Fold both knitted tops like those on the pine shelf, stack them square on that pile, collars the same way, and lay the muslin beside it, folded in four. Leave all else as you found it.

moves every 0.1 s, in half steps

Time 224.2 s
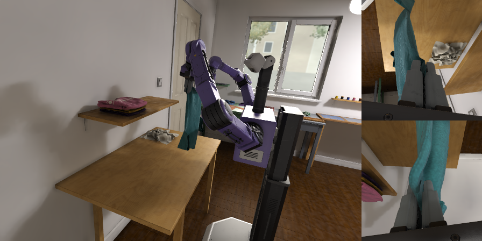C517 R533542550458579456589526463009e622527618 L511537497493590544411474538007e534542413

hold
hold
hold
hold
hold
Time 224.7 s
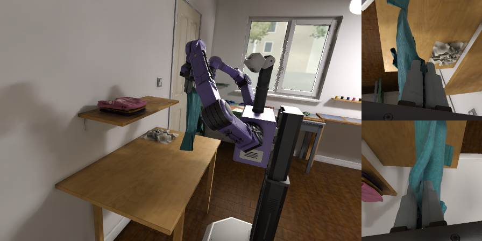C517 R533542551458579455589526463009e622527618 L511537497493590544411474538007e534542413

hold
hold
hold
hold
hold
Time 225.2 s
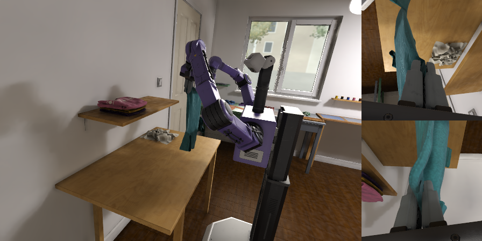C517 R533542551458579455589526463009e622527618 L511537497493590544411474538007e534542413

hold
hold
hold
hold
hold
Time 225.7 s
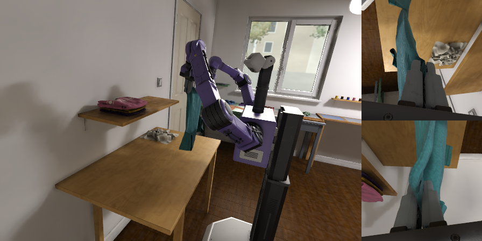C517 R533542551458579455589526463009e622527618 L511537497493590544411474538007e534542413

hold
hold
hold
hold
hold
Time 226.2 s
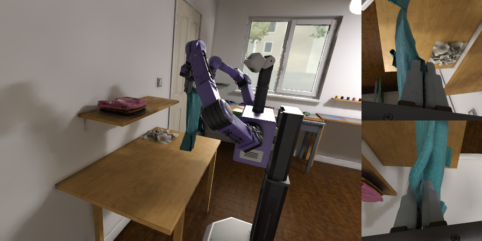C517 R533542551458579455589526463009e622527618 L511537497493590544411474538007e534542413

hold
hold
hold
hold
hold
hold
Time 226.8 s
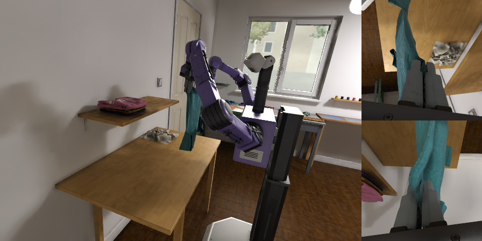C517 R533542551458579455589526463009e622527618 L511537497493590544411474538007e534542413

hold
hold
R537504484500500496500e504512513 L533504477498500496500
R570508470497500490500e514516520 L564508453496500493500
R590516462498500487500e516522523 L584514440495500489500
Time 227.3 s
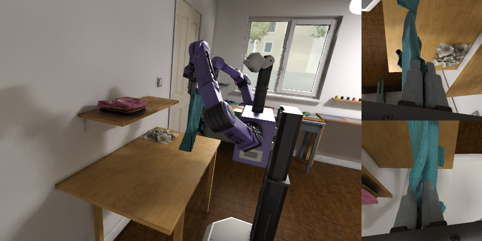C517 R540543548461580455590522462009e623529620 L517538493495590543410477538007e536544410

R588518461498500487500e515518517 L581518442495500489500
R572526469500500487500e511514513 L565526456496500487500
R554532478500500487500 L549530469496500487500
R539538485499500489500 L537538479
R531544487 L530546485497500495500
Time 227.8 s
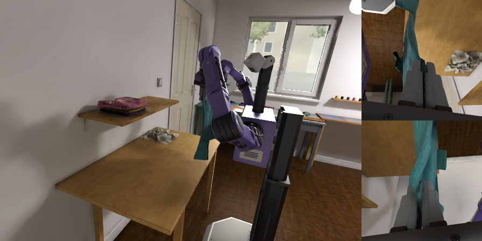C517 R554550541468583455591514462009e626532623 L530545484502592540409485538007e542549401

R524550490501500497500 L523552488
R515556495504500498500 L514554493
R496554502505500502500 L498552501500500504500
R479550508507500505500 L479548508500500509500
R460544518507500510500 L461544515502500513500
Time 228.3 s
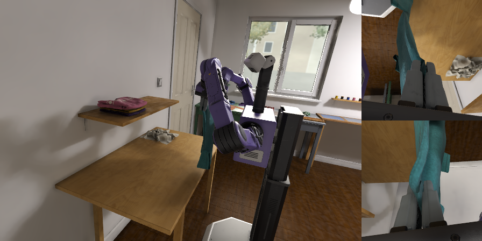C517 R554562541467584458591517462009e628535625 L531556484499592540409483538007e543557396

R447542524508500512500 L446542522502500513500
R436542528508500512500 L435544526502498513500
R431548528510502511500 L431548528502498513500
R431552528510502511500 L431552528503498514500e483520506
R433556527509502513500 L433556527505500515500
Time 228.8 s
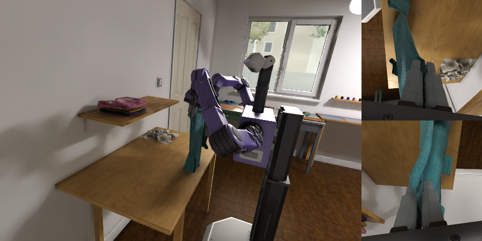C517 R540573547460584463589527463009e623536625 L516567490490591541411473537007e541560397

R434560529509502513500 L431562528505500515500
R432564530509502513500 L429566529505500515500
R430568530509502513500 L428570530505500515500
R428570530509502513500 L428570530508500516500
R431568528509502513500 L429570529508500516500
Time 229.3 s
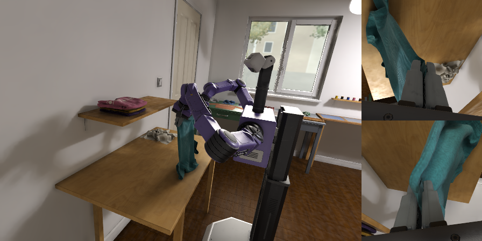C517 R526587553452582469586537465009e615538625 L502581496481588545414463536007e538565398

R433566527509502513500 L433568527508498516500
R437564527509502513500 L435566526505498515500
R439562526509502513500 L436564525505498515500
R442560527509504513500 L438562524504498516500
R443558524509504513500 L440562523503498514500
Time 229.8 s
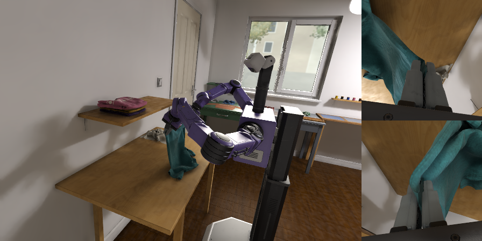C517 R510603560443579476581548466009e606540624 L485598502470583548419451534007e535568400

R445556523509502513500 L442560522503498514500
R446556522509502513500 L445560523504498513500
R449556523508502512500 L445560523505498515500
R453552521508504512500 L450556521504498513500e481520516
R469534513506502508500 L466536513503498510500
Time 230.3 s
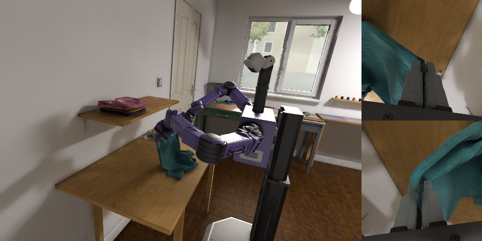C517 R498616565436575482576557469009e597543621 L473612508462578550424443532007e530571404

R485516505 L485516505
hold
L503498501501500502500
hold
L498500501
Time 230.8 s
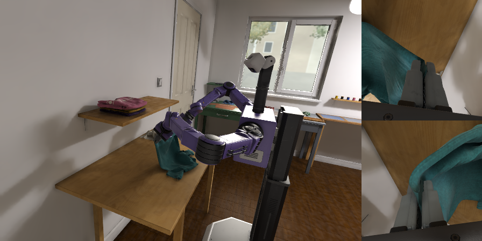C517 R497617565435574483575558469009e595544621 L472613508460577550425441531007e530572404

hold
hold
hold
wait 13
R472522512503500505500 L472526512502500504500
R446546522504500509500e463546503 L445550523503500510500
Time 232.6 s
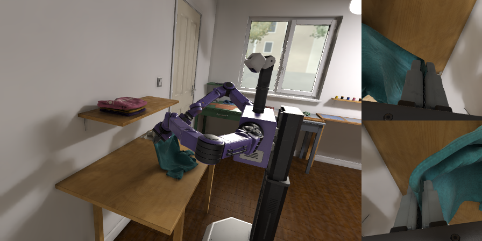C517 R495618566434573483574560470009e595545621 L470615509459576551426440531007e529572405

R428564530504500512500e456576511 L426568530504500512500
R426564530504502513500e461592515 L424570531504500513500
R434558529506502513500e465592511 L431564528505500511500
R444552526505502511500e472588507 L439558526507502510500
R447548524506502508500e476580501 L442554522508502507500
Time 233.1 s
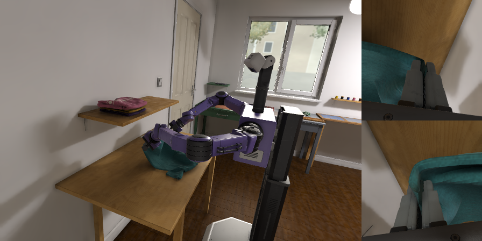C517 R480632572428568487569567472008e585563622 L454630516454571554431433529007e522576414

R447550524505504506500e474574493 L442556522506502508500
R446548522505504506500e477570489 L440554523505502506500
R446548522505502506500e477564485 L441554525505502506500
R443550524505502506500 L436556525505502506500
R437552527505504506500 L431558528504500507500
